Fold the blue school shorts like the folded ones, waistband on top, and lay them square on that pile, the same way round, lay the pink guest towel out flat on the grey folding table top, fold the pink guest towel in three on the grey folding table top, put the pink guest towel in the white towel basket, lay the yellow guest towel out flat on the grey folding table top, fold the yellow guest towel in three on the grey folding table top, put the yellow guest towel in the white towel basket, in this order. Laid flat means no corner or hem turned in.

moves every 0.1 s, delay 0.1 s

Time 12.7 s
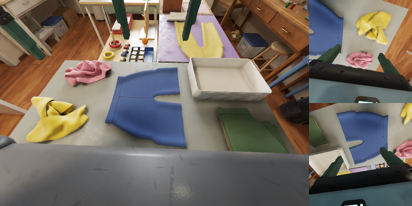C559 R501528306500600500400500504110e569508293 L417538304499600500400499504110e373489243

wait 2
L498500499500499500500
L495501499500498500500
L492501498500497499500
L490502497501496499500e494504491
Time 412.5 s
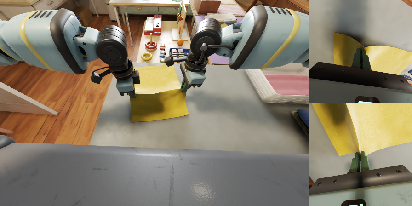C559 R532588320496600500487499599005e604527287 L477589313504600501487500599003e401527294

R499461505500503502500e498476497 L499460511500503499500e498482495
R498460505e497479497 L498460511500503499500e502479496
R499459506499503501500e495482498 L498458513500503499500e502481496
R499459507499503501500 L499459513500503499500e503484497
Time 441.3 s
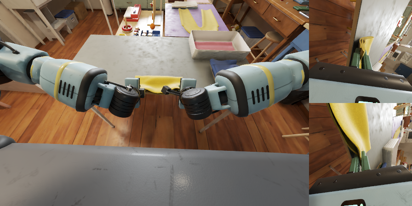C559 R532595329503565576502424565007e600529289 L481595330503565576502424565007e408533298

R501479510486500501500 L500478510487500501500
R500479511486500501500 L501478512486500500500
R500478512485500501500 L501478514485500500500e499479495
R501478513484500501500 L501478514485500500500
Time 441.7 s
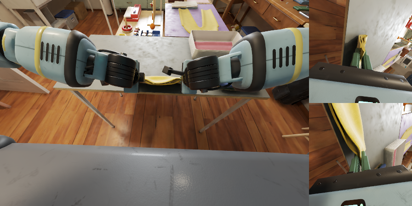C559 R532586333502579562503438579007e603521287 L481586335502579561503439579007e405524296

R501479514484500501500 L501478514484500500500
R502479514483500500500 L502479514484500501500
R503479513483500500500 L504479515484500501500
R504478512484500501500 L505479514485500501500
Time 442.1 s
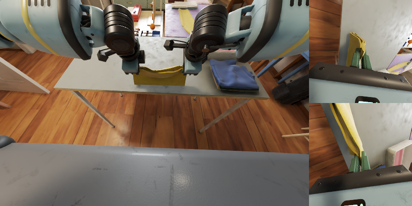C559 R533577339502591541503459591007e602515286 L482577341501591541503459591007e407518295

R506478511485500501500 L506478512485500500500
R510477509487500500500 L509476510487500500500
R513476508490500500500 L513476509490500500500
R517475507491500500500 L517475508492500501500
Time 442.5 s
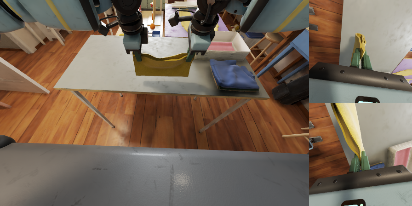C559 R536567344501598522503478598007e599513287 L485567346501598521504479598007e415516297

R521476506492500500500 L520476507492500501500
R524476505492501500500 L523476506493500500500
R524477504493501500500 L524478505493500500500
R523479503493500500500 L524478503494500501500
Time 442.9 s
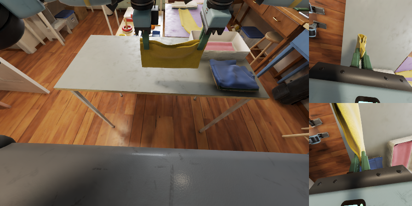C559 R545556346501599511504489599007e599510286 L494557349501599510504490599007e429513299

R521482503494500500500 L521482502495499501500
R513489501496500500500 L512489501497499500500
R504496500
hold
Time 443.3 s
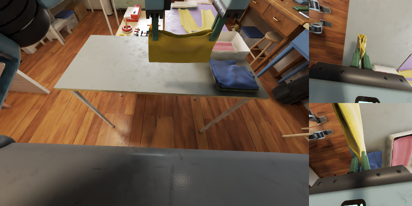C559 R552550347500600504503496600007e599509285 L501550349500600504503496600007e442511299

hold
hold
L501500500
hold
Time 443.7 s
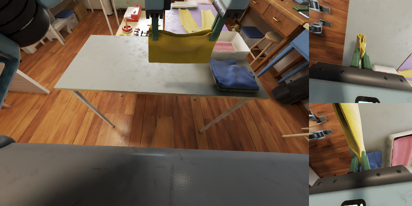C559 R552550347500600504503496600007e599509285 L501550349501600504503496600007e442511299

hold
hold
hold
hold
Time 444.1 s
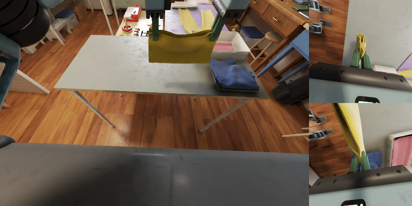C559 R552550347500600504503496600007e599509285 L501550349501600504503496600007e443511299

hold
hold
hold
hold
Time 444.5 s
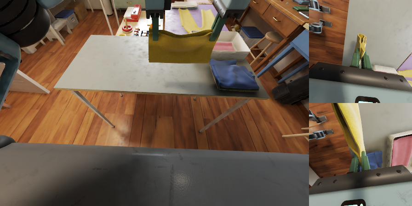C559 R552550347500600504503496600007e599509285 L501550349501600504503496600007e443511299

hold
B501499500
B504497500
B508493500
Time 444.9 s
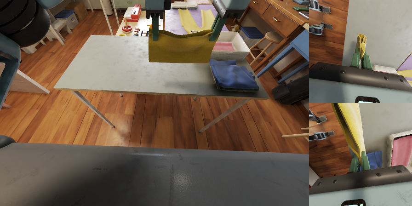C559 R552550347501600504504495600007e599509285 L501550349501600504503496600007e443511299

B513488500
B518484500
B523480500
B527476500
